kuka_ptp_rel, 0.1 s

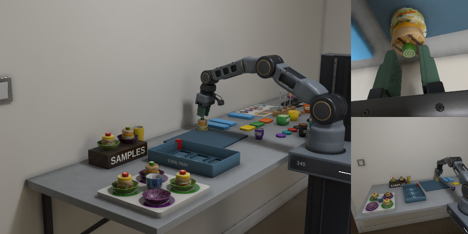R joints 96 57 53 2 59 -7, -6 -644 93, 0 -20 -98, 100 -1 0, 25. Torso joints 511. Base. Camera 1871 625 609, -77 -59 -23, -61 79 1

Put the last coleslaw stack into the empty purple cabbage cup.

PTP_REL {A1 0.14, A2 -3.46, A3 6.13, A4 0.19, A5 -3.48, A6 -0.36}
GRIP(61.5)
